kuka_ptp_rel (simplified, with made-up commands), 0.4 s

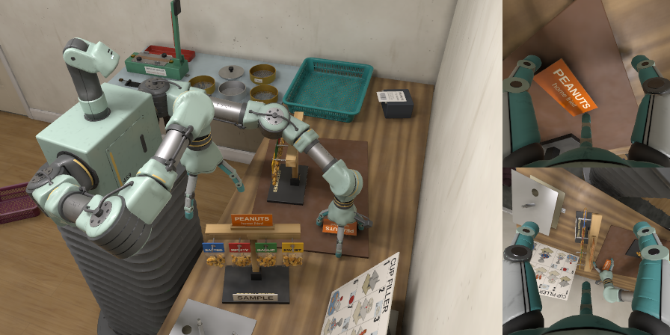R joints 112 21 -74 108 -111 133 135, 379 -56 1183, 0 0 -100, 0 100 0, 142, tips 0 -82 147, 71 41 147, -71 41 147. L joints 83 19 -121 41 133 -75 145, 644 258 789, 0 1 -100, 26 -96 -1, 142, tips 0 79 147, 68 -40 147, -68 -39 146. Torso joints 375. Base. Camera 846 -677 1950, -35 65 -68, 90 43 -5

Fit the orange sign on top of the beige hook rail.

L: PTP_REL {A1 0.01, A2 0.13, A3 -0.06, A4 0.33, A5 -0.14, A6 0.18, A7 0.13}
L: GRIP(129.4)
L: SET_thumb({thumb_x 0.0, thumb_y -5.4, thumb_z -0.4})
L: SET_index({index_x -5.4, index_y 3.3, index_z 0.7})
L: SET_middle({middle_x 6.7, middle_y 4.1, middle_z 0.4})
